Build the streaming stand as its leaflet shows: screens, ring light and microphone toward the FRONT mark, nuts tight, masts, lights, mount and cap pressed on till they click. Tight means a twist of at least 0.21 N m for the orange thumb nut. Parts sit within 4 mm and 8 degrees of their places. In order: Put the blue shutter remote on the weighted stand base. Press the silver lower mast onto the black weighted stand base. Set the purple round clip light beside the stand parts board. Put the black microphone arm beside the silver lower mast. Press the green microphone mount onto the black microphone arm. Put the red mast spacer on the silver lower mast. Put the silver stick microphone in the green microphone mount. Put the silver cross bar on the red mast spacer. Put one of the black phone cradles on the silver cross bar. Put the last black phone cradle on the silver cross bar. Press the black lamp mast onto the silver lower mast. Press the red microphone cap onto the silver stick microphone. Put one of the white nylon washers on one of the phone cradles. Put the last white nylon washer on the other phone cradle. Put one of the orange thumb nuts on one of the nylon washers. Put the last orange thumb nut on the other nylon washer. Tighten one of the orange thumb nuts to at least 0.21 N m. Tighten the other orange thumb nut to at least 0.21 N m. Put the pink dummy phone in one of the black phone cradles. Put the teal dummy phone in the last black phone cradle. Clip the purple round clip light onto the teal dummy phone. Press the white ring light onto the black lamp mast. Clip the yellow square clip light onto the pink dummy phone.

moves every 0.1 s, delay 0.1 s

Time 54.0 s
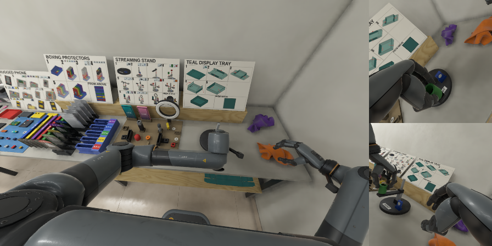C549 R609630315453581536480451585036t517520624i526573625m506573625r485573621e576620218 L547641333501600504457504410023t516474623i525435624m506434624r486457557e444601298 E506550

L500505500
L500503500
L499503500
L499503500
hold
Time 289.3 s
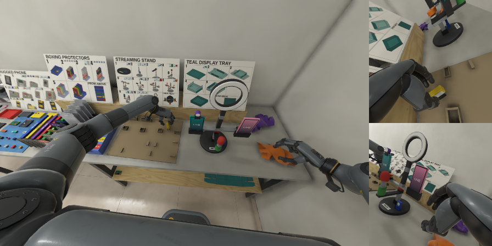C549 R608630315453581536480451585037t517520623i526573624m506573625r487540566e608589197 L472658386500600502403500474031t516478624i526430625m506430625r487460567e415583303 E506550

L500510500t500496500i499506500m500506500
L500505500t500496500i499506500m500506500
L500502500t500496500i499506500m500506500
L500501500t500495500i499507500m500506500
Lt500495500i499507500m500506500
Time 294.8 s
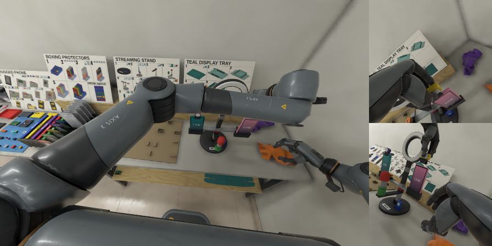C549 R608630315453581536480451585037t517520623i526573624m506573625r487540566e608589197 L578590345501600505490505401009t516468623i524442625m506442625r486457556e483548310 E506550

L499502501
L499504502499501500500
L499505502
L499504501
L500504500
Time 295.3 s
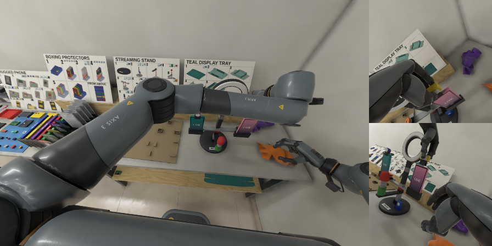C549 R608630315453581536480451585037t517520623i526573624m506573625r487540566e608589197 L578592345501600504489504401009t516468623i524442625m506442625r486457556e483549310 E506550

L500505499
L500507500e499499500
L500507500
L501506500
L503505500500500501500
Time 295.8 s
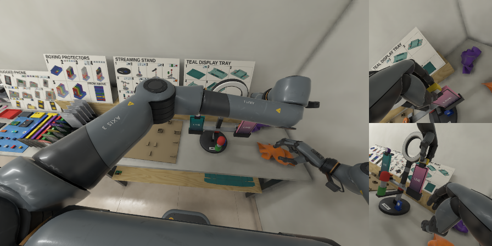C549 R608630315453581536480451585037t517520623i526573624m506573625r487540566e608589197 L578595345501600504489504401009t516468623i524442625m506442625r486457556e483549310 E506550

L503505500500500502500
L503506499500501502500e505496497
Le503492499
L500503500500500501500
Le502494500
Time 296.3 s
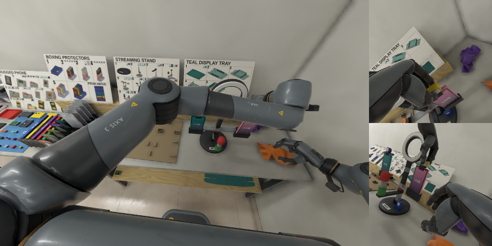C549 R608630315453581536480451585037t517520623i526573624m506573625r487540566e608589197 L580598346498600504488504401009t517468623i524442625m506442625r486457556e485548309 E506550

L499501500
hold
hold
hold
Lt504471488i499516493m500514493
L500500500t501490497i500506498m500505498
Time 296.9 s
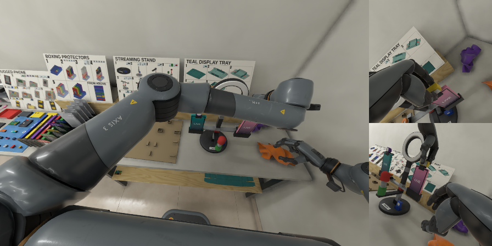C549 R608629315453581536480451585037t517520623i526573624m506573625r487540566e608589197 L580597345498600504488504401010t517468623i524442625m506442625r486457556e486546309 E506550

Lt500501500i500499500m500499500
L500500500t500501500i500499500m500499500
L500499500t500501500i500498500m500498500
L500498500t500501500i500498500m500498500
L500493500t500504500i501493500m500493500r500501502e500494500
L499486499t500509500i501490500m500490500r500502505e500490500
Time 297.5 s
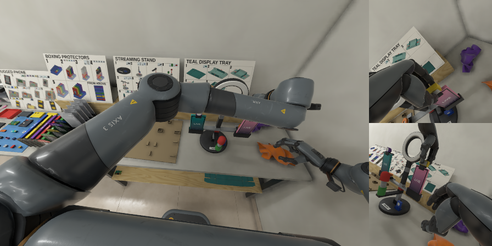C549 R608629315453581535480451585037t517520623i526573624m506573625r487540566e608589196 L580596345498600504488504401015t516471623i525439625m506439625r486457556e486545309 E506550

L498478497t500506500i501492500r500503506e498487501
L495473492t500502500r500502507
L488473480r500501505
L481477467r500500504
L476486461
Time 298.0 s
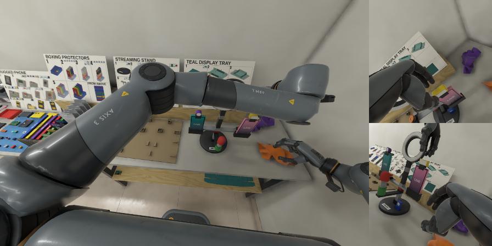C549 R608630315453581535480451585037t517520623i526573624m506573625r487540566e608589197 L577585341498600504488504401031t516477624i526430625m506430625r487460564e482540310 E506550

L475495459e482488507
L478499463500500501500e485477503
L481500468e490472499
L485501473e492481499
L488500479
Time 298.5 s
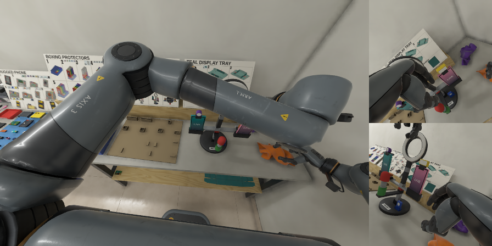C549 R608630315453581535480451585037t517520623i526573624m506573625r487540566e608589197 L565582320498600505488505401031t516477624i526430625m506430625r487460566e473531314 E506550

L491500485
L494500491
L497501495
hold
hold
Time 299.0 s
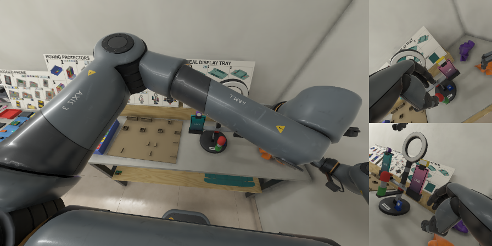C549 R608630315453581536480451585037t517520623i526573624m506573625r487540566e608589197 L561582313498600505488504401031t516477624i526430625m506430625r487460566e471529314 E506550

hold
hold
hold
hold
hold
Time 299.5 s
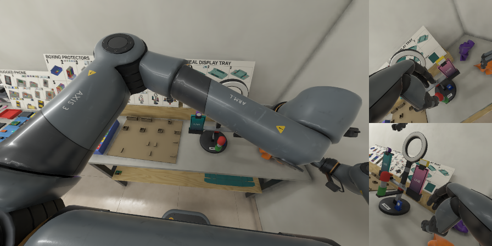C549 R608630315453581535480451585037t517520623i526573624m506573625r487540566e608589197 L561582313497600504488504401031t516477624i526430625m506430625r487460566e471529314 E506550

hold
hold
hold
hold
hold
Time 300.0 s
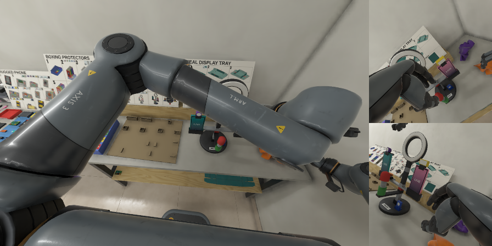C549 R608630315453581536480451585037t517520623i526573624m506573625r487540566e608589197 L561582313497600504488504401031t516477624i526430625m506430625r487460566e471529314 E506550

done
